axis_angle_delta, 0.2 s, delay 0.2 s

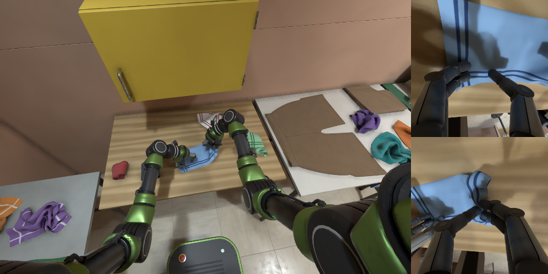R 606 -121 846, 6 10 -99, 7 -99 -9, 0, tips 0 -7 142, 12 7 144, -12 8 144. L 550 17 802, 5 -23 -97, 21 -95 23, 30, tips 0 24 146, 12 -23 147, -12 -23 146. Base. Head -9 54. Camera 104 -11 1654, 57 -9 -81, -15 -99 0

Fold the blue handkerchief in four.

right position: -0.1 0.4 0.5; rotation: -0.02 -0.99 0.12 0.4; thumb: 0.0 0.3 -0.1; index: 0.0 -0.2 -0.1; middle: 0.0 -0.2 -0.1
left position: -0.1 0.0 -0.1; rotation: -0.73 0.68 -0.09 0.3; gripper: 3.4; thumb: 0.0 -0.1 0.0; index: 0.0 -0.2 0.1; middle: 0.0 -0.5 0.2
base: 0.0 0.0 0.0
head: 0.0 -0.1
